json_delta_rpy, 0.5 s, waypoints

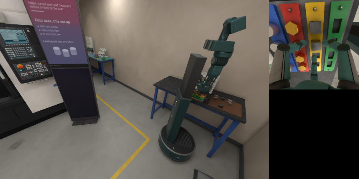R 139 307 87, 2 -1 -100, -89 -45 -2, 54, tips 0 -35 153, 30 18 152, -31 18 153. Base. Camera -509 -1096 775, -17 85 -50, 97 22 4

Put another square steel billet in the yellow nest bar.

{"arm": {"position": {"x": 195.5, "y": -15.4, "z": -3.5}, "rotation": {"roll": 0.8, "pitch": 0.6, "yaw": -35.0}, "index": {"index_x": -0.1, "index_y": 0.4, "index_z": -0.1}, "middle": {"middle_x": 0.2, "middle_y": 0.6, "middle_z": 0.0}}, "base": {"forward": 0.2, "left": 0.0, "turn_left": 0.0}}
